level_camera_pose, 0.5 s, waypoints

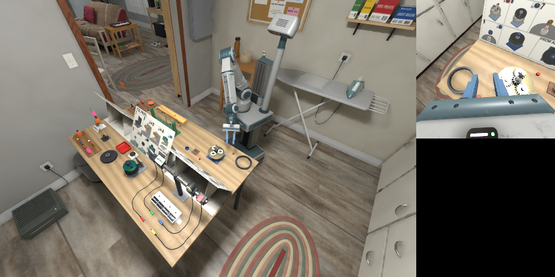R 139 850 783, -7 67 -74, -100 0 10, 32. Base. Camera 1811, -1 72 69, 100 1 0
R535712446493567426400500510032 B500500500

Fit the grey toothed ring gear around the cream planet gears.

R548733441479566428404501528030
